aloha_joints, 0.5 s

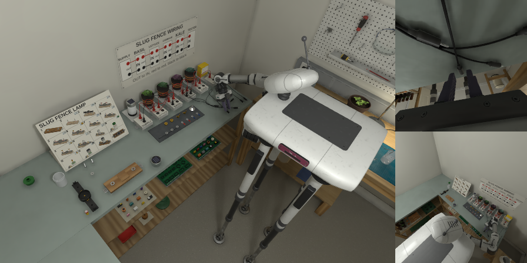R joints 78 104 -106 102 -63 101 26, 560 -233 881, -55 8 -83, -13 -99 -1, 24. Torso joints 615. Base. Camera -95 968 2166, 39 -53 -76, -74 -67 9
[1.357, 1.823, -1.857, 1.778, -1.104, 1.766, 0.462, 0.22, 0.615, 0.000, 0.000, 0.000]

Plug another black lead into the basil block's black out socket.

[1.353, 1.795, -1.885, 1.772, -1.130, 1.737, 0.471, 0.00, 0.615, 0.000, 0.000, 0.000]
